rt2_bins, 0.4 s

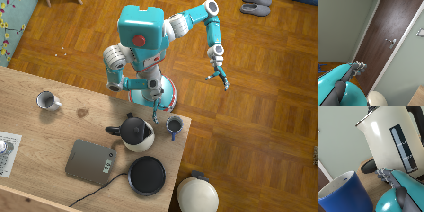R 336 -69 68, 94 31 -17, 31 -95 0, 63, tips 10 -20 74, 14 81 75, 2 82 75, -8 82 73, -19 79 59. L 334 202 133, 49 -85 -17, -87 -50 0, 63, tips 10 20 75, 13 -82 75, 2 -81 76, -9 -82 73, -19 -79 59. Camera 539 -181 1187, -23 10 -97, 48 87 -3

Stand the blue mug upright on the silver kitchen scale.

0 150 135 128 128 128 128 0 128 128 128 128 128 128 128 128 128 128 128 128 128 128 128 128 128 128 128 128 128 0 128 128 128 128 128 128 128 128 128 128 128 128 128 128 128
